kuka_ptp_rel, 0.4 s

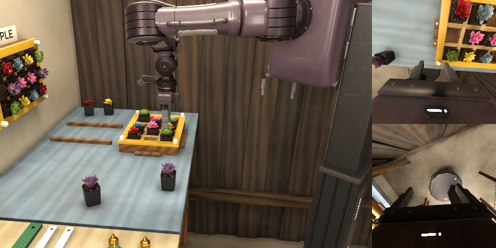R joints -30 5 10 140 24 -113 41, 276 -304 973, 0 0 -100, -93 -36 0, 110. L joints 86 43 -105 101 -73 -7 2, 456 186 942, 0 0 -100, 58 -82 0, 51. Torso joints 835. Base. Camera -308 985 1411, 59 -70 -40, -76 -65 2

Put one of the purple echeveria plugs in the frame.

R: PTP_REL {A1 0.14, A2 0.07, A3 0.03, A4 0.01, A5 -0.03, A6 -0.20, A7 0.04}
L: PTP_REL {A1 -0.87, A2 17.25, A3 -3.08, A4 13.43, A5 2.33, A6 -4.92, A7 -4.31}
L: GRIP(57.2)
SET_torso({t1 -0.8})
